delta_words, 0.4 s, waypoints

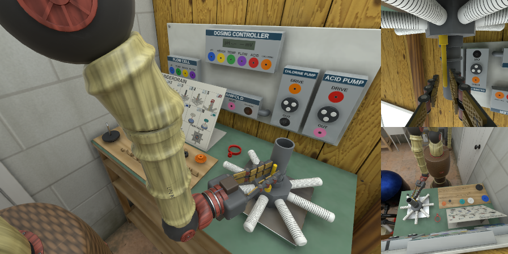R 208 395 347, 88 -1 47, -47 0 88, 23. Base. Camera 571, -2 56 83, 100 3 0

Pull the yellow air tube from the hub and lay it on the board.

R right 3 up 1 away 1 tipaway 0 B500500500
